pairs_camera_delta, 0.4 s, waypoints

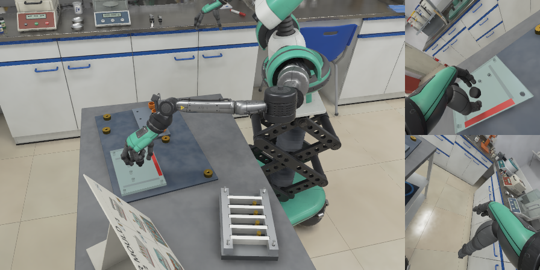R 30 -523 1716, -3 79 61, -100 -4 0, 96, tips 15 -12 123, 21 106 124, 4 106 125, -13 107 122, -28 104 102. L -209 79 1169, -3 79 62, 93 -20 30, 44, tips 15 -17 124, 23 -76 126, 7 -76 125, -10 -40 66, -21 -39 60. Base. Camera 844, 3 -79 -61

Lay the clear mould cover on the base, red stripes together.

R: position x=+0 y=+0 z=+0 | L: position x=-1 y=+1 z=+1 grip=-10 thumb thumb_x=+0 thumb_y=-6 thumb_z=+0 index index_x=+0 index_y=+5 index_z=+0 middle middle_x=+0 middle_y=+5 middle_z=+0 ring ring_x=+0 ring_y=+0 ring_z=+0 little little_x=+1 little_y=+0 little_z=+0 | base forward=+0 left=+0 turn_left=+0.0
